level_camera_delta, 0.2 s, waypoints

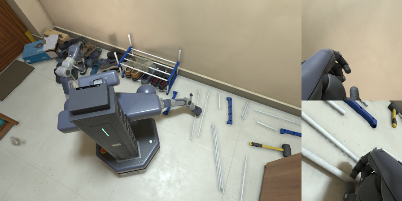R 356 1568 704, 0 100 1, 96 0 -26, 0, tips 18 34 106, 19 55 108, 6 44 65, -10 41 58, -21 40 52. L -529 907 932, 26 54 80, -17 84 -52, 17, tips 17 -24 106, 17 -70 108, 6 -43 74, -10 -41 66, -21 -39 60. Base. Camera 1586, -5 88 48, 100 5 0

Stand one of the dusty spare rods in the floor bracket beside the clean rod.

R459434526511491507500t502516490i505479485m500502498r499502499l500502498 L499500500t500500500i500500500m500500499r500500498l500500500 B500500500
